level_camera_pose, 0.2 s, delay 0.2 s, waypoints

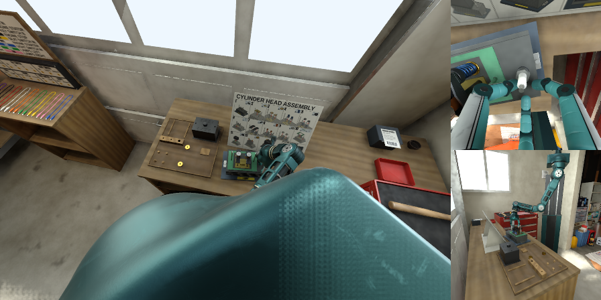R 191 763 329, 0 100 1, 67 0 -74, 27, tips 0 -22 152, 18 10 152, -19 11 152. Base. Head -39 61. Camera 1711, 0 88 48, 100 0 0
R548691332500600501567500426027t500500500i500500500m500500500 B500500500 E500500

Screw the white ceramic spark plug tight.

R546691335501600501587500451027i501501501m500499500 B500500499
